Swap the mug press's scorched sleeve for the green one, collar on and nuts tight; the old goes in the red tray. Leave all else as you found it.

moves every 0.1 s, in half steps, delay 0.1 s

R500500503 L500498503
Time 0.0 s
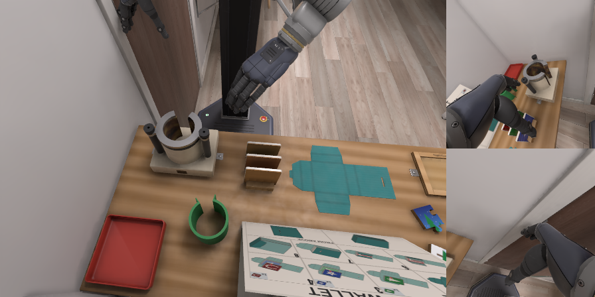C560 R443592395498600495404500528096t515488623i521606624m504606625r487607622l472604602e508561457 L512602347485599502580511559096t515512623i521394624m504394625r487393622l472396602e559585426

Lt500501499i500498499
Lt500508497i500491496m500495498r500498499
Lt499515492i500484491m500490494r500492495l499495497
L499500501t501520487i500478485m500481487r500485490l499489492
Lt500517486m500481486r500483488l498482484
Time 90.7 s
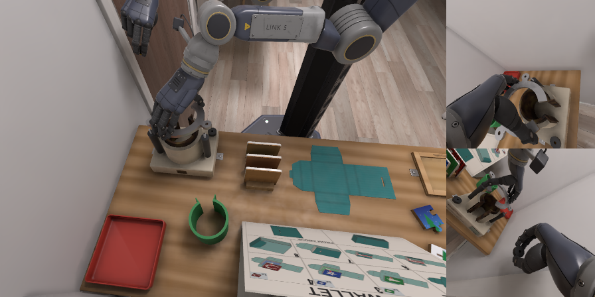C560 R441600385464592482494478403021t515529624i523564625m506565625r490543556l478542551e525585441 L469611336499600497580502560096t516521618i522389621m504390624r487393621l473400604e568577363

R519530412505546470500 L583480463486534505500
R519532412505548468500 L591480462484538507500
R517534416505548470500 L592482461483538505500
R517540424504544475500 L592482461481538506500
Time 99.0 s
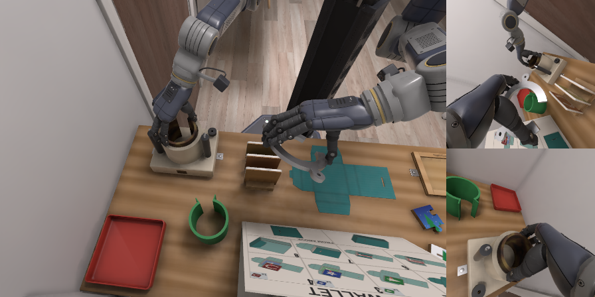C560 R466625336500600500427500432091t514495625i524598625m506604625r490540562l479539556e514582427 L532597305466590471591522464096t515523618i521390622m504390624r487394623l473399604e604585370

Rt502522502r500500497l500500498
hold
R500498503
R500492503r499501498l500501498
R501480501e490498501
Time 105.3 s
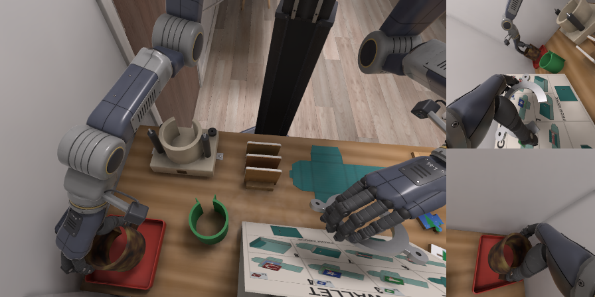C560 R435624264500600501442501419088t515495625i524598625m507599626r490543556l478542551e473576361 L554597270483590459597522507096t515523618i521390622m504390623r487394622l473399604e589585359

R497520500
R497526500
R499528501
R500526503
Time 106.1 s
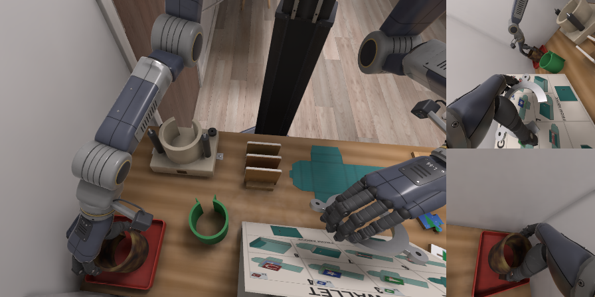C560 R434634263500600501442501419088t515495625i524598625m507599626r490543556l478542551e473576360 L554597270483590459597522507096t515523618i521390622m504390623r487394622l473399604e589585359

R501502501 Lt498490503r501506502
hold
hold
Rt502521502i497483502m500492500
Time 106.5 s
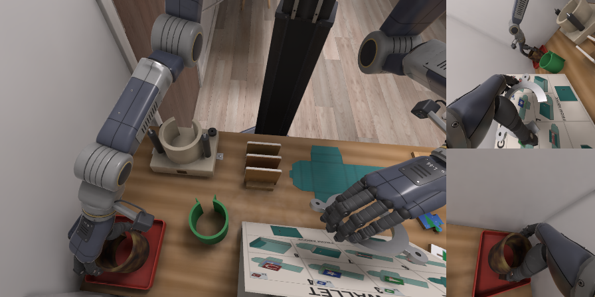C560 R434635263500600501442501419088t515495625i524598625m507599626r490543556l478542551e473576360 L554597270483590459597522507096t515523618i521390622m504390623r487394623l473399604e589585359

hold
R500498503
R500498503
hold
hold
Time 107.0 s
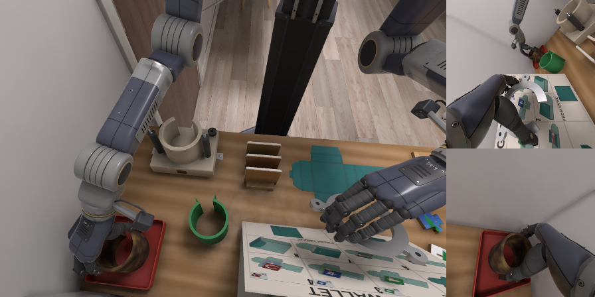C560 R434635263500600500442501419088t516495625i523598625m506598626r490543556l478542551e473576360 L554597270483590459597522507096t515523618i521390622m504390623r487394623l473399604e589585359

R500500503t500511502i499492501m501496500
R500502503t500499500i500499500m500499500
R500500503t500499500i500502500m500502500
R500498503t500498500i500503500m500503500
R500496503t500498500i500503500m500505500
R501494501t500496499i500505499m500506500r500499502l500499501
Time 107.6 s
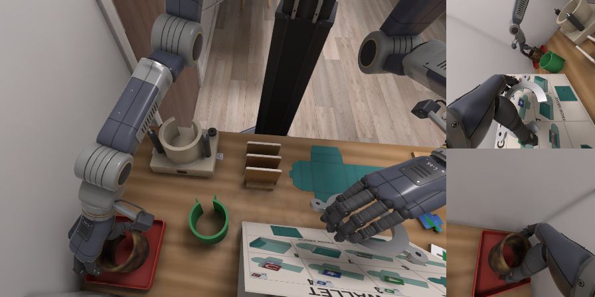C560 R434635263500600501442501419093t516492624i523601625m506600626r490543556l478542551e473576360 L554597270483590459597522507096t515523618i521390622m504390623r487394623l473399604e589585359

R501486501r500497503l501498505
R503474503r500498506l500499503
R507468504r500499504l501498505
R514466506r500500503l500499504
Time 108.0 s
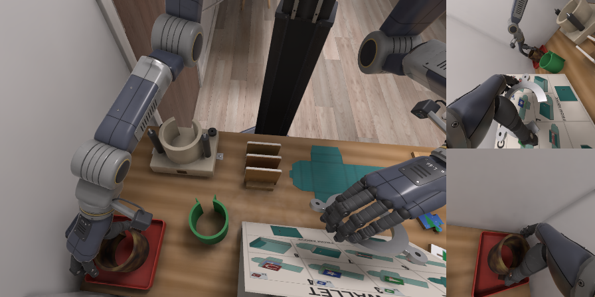C560 R434632263500600500442500419096t516488623i523605624m506606626r490540559l478540554e473576360 L554597269483590459597522507096t515523618i521390622m504390623r487394623l473399604e589585359

R532470511t499500500r500500502
R550476516500498500500r500500502l500500502
R567486522500496500500r500500502l501500502
R581492526500496500500r500500502
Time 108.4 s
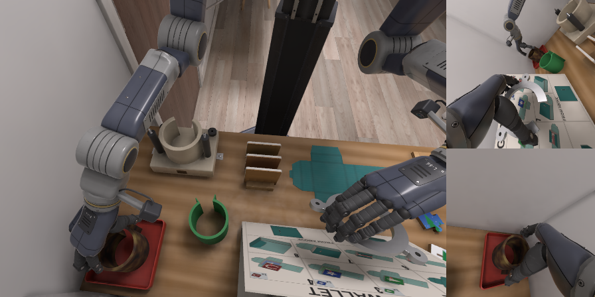C560 R441626266500600500442500418096t515488623i523605624m506606626r490540563l478539558e476578363 L554597270483590459597522507096t515523618i521390622m504390623r487394623l473399604e589585359

R590498529500496500500r500500502
R592500529500496500500r500500502
R592502529500496500500 Lt496490503r503506501
R590502529500496500500
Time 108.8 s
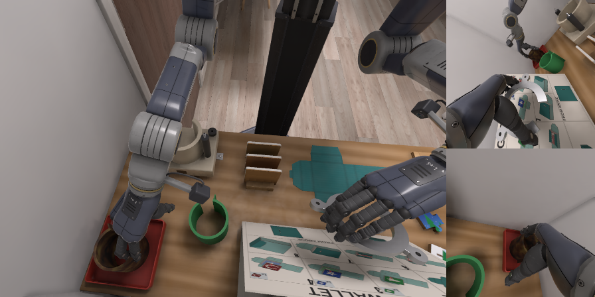C560 R463625272500600500445500416096t515488623i523605624m506606626r490540566l479539560e484583374 L554597270483590459597522507096t515523618i521390622m504390623r487394623l473399604e589585359

R585502527501496499500
R581502526501496499500
R568502524500496500500
R553500519
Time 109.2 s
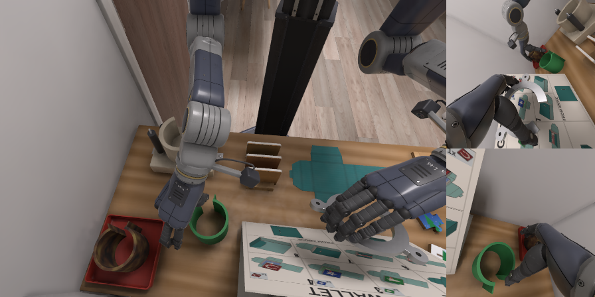C560 R482626277500600500448500415096t515488623i523605624m506606626r490540566l479539560e487584379 L554597270483590459597522507096t515523618i521390622m504390623r487394622l473399604e589585359

R528500509
R508500503
hold
hold
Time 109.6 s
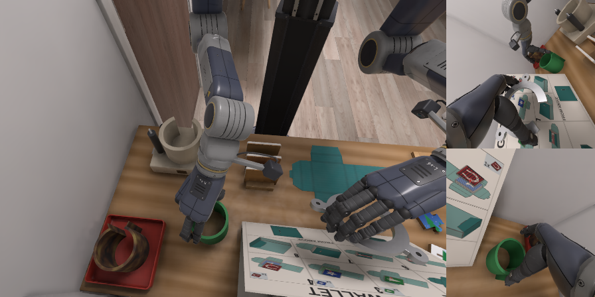C560 R487626279500600500448500415096t515488623i523605624m506606626r490540566l479539560e487584379 L554597270483590459597522507096t515523618i521390622m504390623r487394622l473399604e589585359

hold
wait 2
R500506503500498500500
R499514501
R497520503
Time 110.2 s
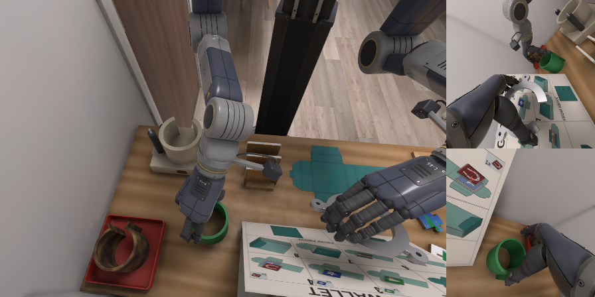C560 R487628279500600500449500414096t515488623i523605624m506606626r490540566l479539560e487584380 L554597270483590459597522507096t515523618i521390622m504390623r487394622l473399604e589585359

R497522503 Lt498490503m501506501r502506501
R500522503
R500520503
R501518501
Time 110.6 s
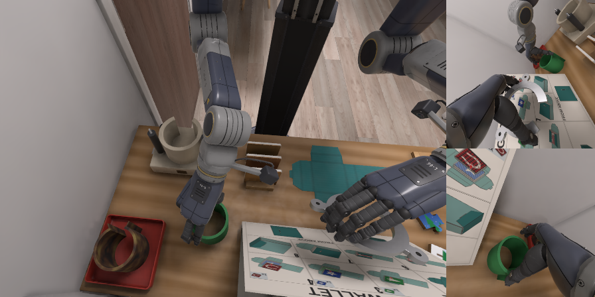C560 R487633279500600500449500414096t515488623i523605624m506606626r490540566l479539560e487584380 L554597270483590459597522507096t515523618i521390622m504390623r487394622l473399604e589585359

R501516501
R500512503
R500510503
hold
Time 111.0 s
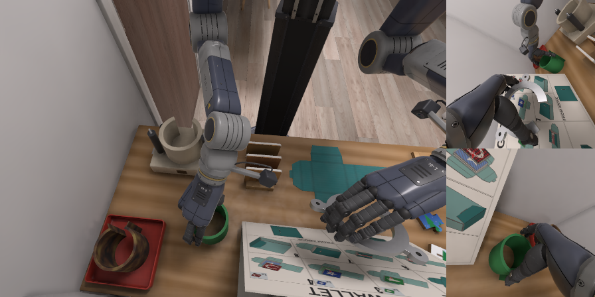C560 R487636279500600500449500414096t515488623i523605624m506606626r490540566l479539560e487584380 L554597269483590459597522507096t515523618i521390622m504390623r487394622l473399604e589585359

hold
hold
Rt500504501i500492501m500495500
hold
Ri500493501
